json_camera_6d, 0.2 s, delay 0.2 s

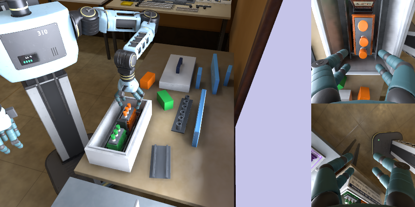R -466 123 681, 0 75 67, -56 -55 62, 41, tips 19 -29 131, 19 29 131, -19 29 131, -19 -29 131. L -114 -5 946, 0 75 67, -97 -16 18, 62, tips 18 39 131, 19 -39 131, -19 -37 131, -19 37 131. Base. Camera 735, 0 -75 -66
{"right": {"position": [-0.466, 0.123, 0.681], "rotation": [-0.831, 0.368, -0.416, -0.556, -0.554, 0.620], "gripper": 0.041, "thumb": [0.019, -0.029, 0.131], "index": [0.019, 0.029, 0.131], "middle": [-0.019, 0.029, 0.131], "ring": [-0.019, -0.029, 0.131]}, "left": {"position": [-0.114, -0.005, 0.946], "rotation": [-0.244, 0.647, -0.723, -0.970, -0.162, 0.182], "gripper": 0.062, "thumb": [0.018, 0.039, 0.131], "index": [0.019, -0.039, 0.131], "middle": [-0.019, -0.037, 0.131], "ring": [-0.019, 0.037, 0.131]}, "base": [0.000, 0.000, 0.000]}

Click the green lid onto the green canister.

{"right": {"position": [-0.466, 0.123, 0.681], "rotation": [-0.832, 0.368, -0.416, -0.556, -0.554, 0.620], "gripper": 0.041, "thumb": [0.019, -0.029, 0.131], "index": [0.019, 0.029, 0.131], "middle": [-0.019, 0.029, 0.131], "ring": [-0.019, -0.029, 0.131]}, "left": {"position": [-0.115, -0.010, 0.942], "rotation": [-0.244, 0.647, -0.723, -0.970, -0.162, 0.182], "gripper": 0.063, "thumb": [0.018, 0.040, 0.131], "index": [0.019, -0.040, 0.131], "middle": [-0.019, -0.039, 0.131], "ring": [-0.019, 0.039, 0.131]}, "base": [0.000, 0.000, 0.000]}
